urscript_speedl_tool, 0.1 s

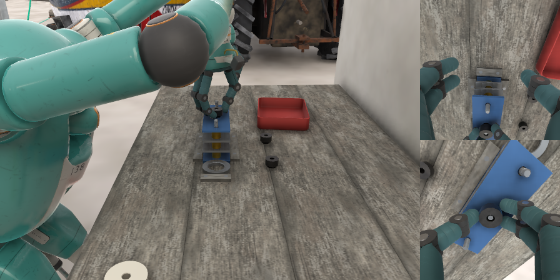R 11 290 795, 0 100 1, -80 0 -60, 23, tips 0 -21 144, 12 20 146, -12 19 145. L 12 267 941, -1 100 -1, 100 1 -1, 73, tips 0 46 145, 12 -44 146, -12 -45 146. Base. Camera 385, -1 42 91, 100 2 0

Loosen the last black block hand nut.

speedl(in_tool([0.002, 0.004, 0.001, 0.02, -0.01, 2.17]), a=5) # right
rq_move(207) # right
set_thumb([0.000, 0.000, 0.000]) # right
set_index([0.000, 0.000, 0.000]) # right
set_middle([0.000, 0.000, 0.000]) # right
speedl(in_tool([0.000, 0.000, 0.000, 0.00, 0.00, 0.00]), a=5) # left
rq_move(106) # left
set_thumb([0.000, 0.000, 0.000]) # left
set_index([0.000, 0.000, 0.000]) # left
set_middle([0.000, 0.000, 0.000]) # left
set_base([0.000, 0.000, 0.00])
